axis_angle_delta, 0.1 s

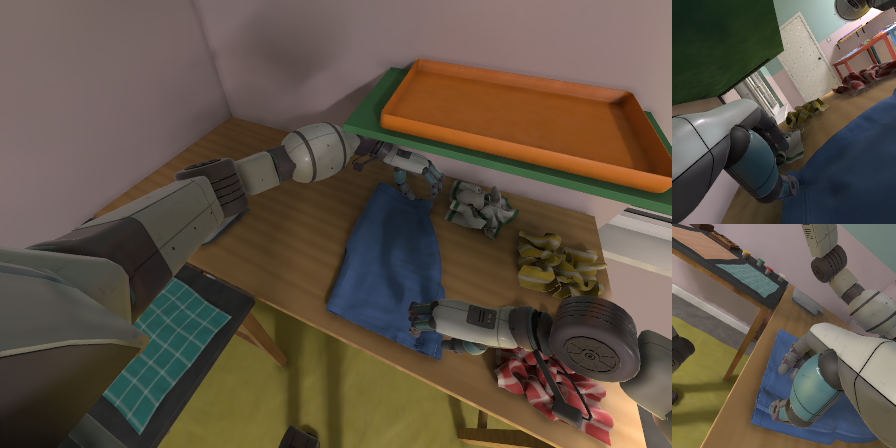R 411 -88 73, 0 15 -99, 5 99 15, 45, tips 21 25 153, 30 90 155, 6 91 155. L 820 36 72, 2 -50 -86, -5 86 -50, 45, tips 21 -26 153, 30 -90 155, 6 -91 155. Base. Head 26 52. Camera 195 33 631, 56 27 -78, 43 -90 0

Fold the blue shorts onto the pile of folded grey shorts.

right position: 0.8 -0.3 1.6; rotation: -0.27 0.10 -0.96 7.3; thumb: 0.0 0.0 0.0; index: 0.0 0.0 0.0; middle: 0.0 0.0 0.0
left position: -1.6 2.1 0.8; rotation: 0.13 0.06 0.99 7.1; thumb: 0.0 0.0 0.0; index: 0.0 0.1 0.0; middle: 0.0 0.0 0.0
base: 0.0 0.0 0.0
